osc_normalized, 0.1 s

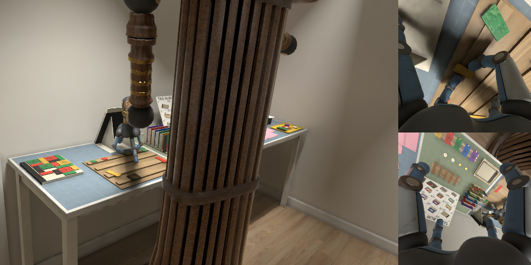R 534 -402 1247, 0 0 -100, 0 100 0, 195, tips 0 -110 179, 109 0 179, 0 109 179, -109 0 179. L 561 66 817, 0 0 -100, -5 -100 0, 31, tips 0 25 163, 146 0 157, 0 -26 163, -143 0 161. Base. Camera -936 681 1470, 77 -56 -29, -56 -82 11

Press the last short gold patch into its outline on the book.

[0.000, 0.000, 0.000, 0.000, 0.000, 0.000, -1.00, 0.000, 0.000, 0.000, 0.000, 0.000, 0.000, 0.000, 0.000, 0.000, 0.000, 0.000, 0.000, 0.000, 0.000, 0.000, 0.000, 0.000, 0.000, 0.80, 0.000, -0.037, 0.000, 0.000, 0.000, 0.000, 0.000, 0.037, 0.000, 0.000, 0.000, 0.000, 0.000, 0.000, 0.000]
